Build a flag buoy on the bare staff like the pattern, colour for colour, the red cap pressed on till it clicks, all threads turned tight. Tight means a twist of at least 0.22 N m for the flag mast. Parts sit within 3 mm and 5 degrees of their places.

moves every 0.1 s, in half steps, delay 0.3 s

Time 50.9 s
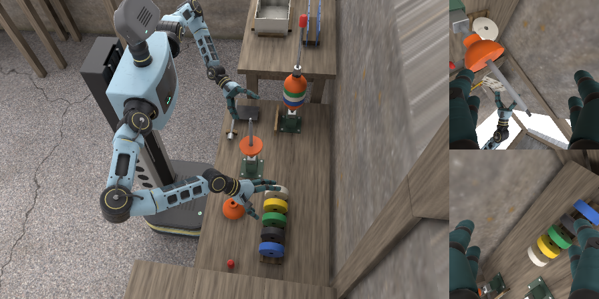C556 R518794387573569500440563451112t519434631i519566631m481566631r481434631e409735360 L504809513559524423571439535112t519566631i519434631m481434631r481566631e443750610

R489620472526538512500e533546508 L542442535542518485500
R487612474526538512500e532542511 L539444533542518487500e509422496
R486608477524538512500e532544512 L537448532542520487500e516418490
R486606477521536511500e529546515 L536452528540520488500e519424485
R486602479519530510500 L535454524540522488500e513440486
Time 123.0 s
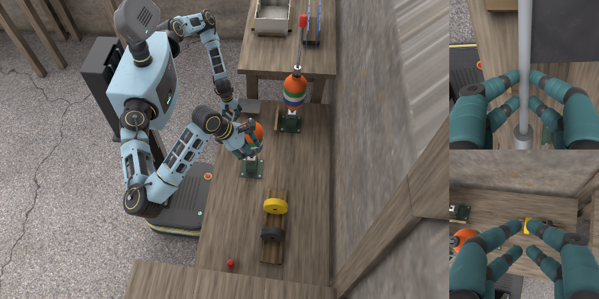C556 R508741409555583509501509400004t519490631i519510631m481510631r481490631e428734362 L487857536516598493597483480006t519511630i519489631m481489630r481511631e456762600

L543402450481538476500
L544398447483538475500
L542398448483538473500
L542396446485538473500
L542396446486536470500e513474501
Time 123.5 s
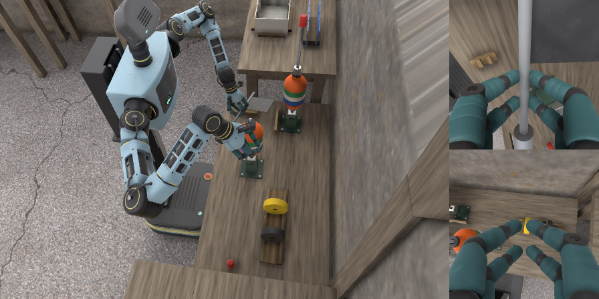C556 R508741409555583508501509400004t519490631i519510631m481510631r481490631e428734362 L497837526525593474585466459006t519511630i519489631m481489630r481511631e456754604

L539396444488536468500
L538396445490536468500
L536398445492536467500
L532400446492534467500
L530404447493534465500
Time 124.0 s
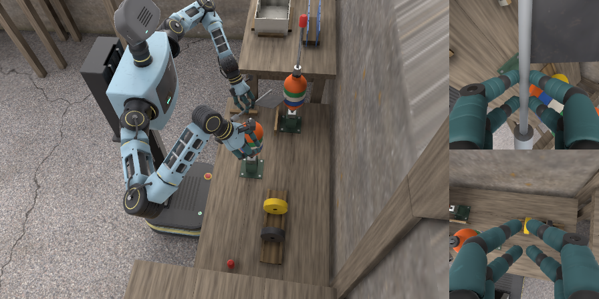C556 R508741409555583508501509400004t519490631i519510631m481510631r481490631e428734362 L506814514534584457561445443006t519511630i519489631m481489630r481511631e458748605

L526406450493532465500
L525410452494532462500t500488495r500480489
L521412453494532462500
L517418454494532462500
L516420457494530462500e520486491
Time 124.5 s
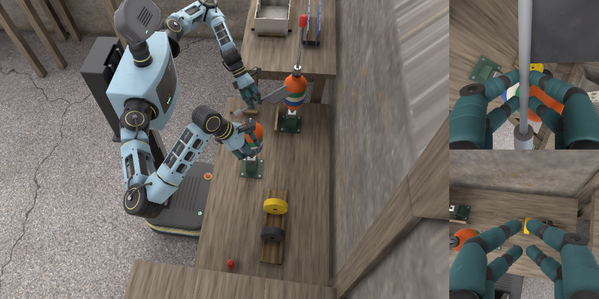C556 R508741409555583508501509400004t519490631i519510631m481510631r481490631e428734362 L514793502541572444530431434006t519511630i519489631m481489630r481511631e462746604

L512426460496530462500
L510428460496528462500
L507432463498528459500
L503436464496528460500
L500442469498528459500
